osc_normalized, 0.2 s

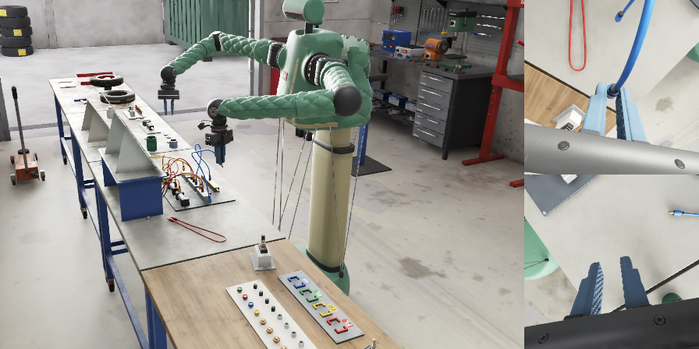R 656 -412 1096, 12 31 -94, 93 -36 0, 21. L 679 394 1113, -2 5 -100, -93 -37 -1, 12. Base. Camera 1396 2229 1866, -41 -83 -38, -90 43 2

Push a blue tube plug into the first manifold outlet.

[-0.002, 0.001, 0.002, 0.000, 0.000, 0.000, 0.62, -0.213, -0.232, -0.163, -0.130, -0.065, 0.157, 1.00, 0.000, 0.000, 0.000]
